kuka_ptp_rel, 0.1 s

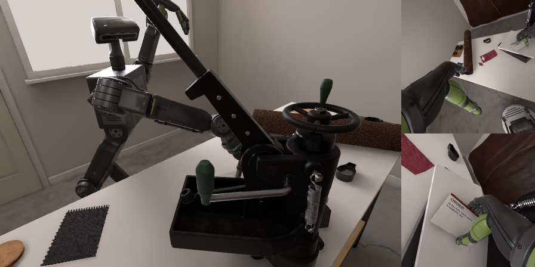R joints -54 124 33 81 -89 34 -152, 588 -459 98, 2 -10 -100, 100 -7 3, 85, tips 15 -5 124, 20 95 125, 4 95 125, -12 89 122, -28 91 108. L joints 155 4 -81 72 114 -108 75, 291 -57 523, 0 0 -100, -100 0 0, 96, tips 15 12 123, 21 -106 124, 4 -106 125, -13 -107 122, -28 -104 102. Torso joints 437. Camera 473 -1025 555, -8 89 -45, 100 7 -4

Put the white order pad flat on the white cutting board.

R: PTP_REL {A1 -1.46, A2 0.59, A3 1.01, A4 -2.27, A5 2.08, A6 -0.21, A7 -2.54}
R: GRIP(70.0)
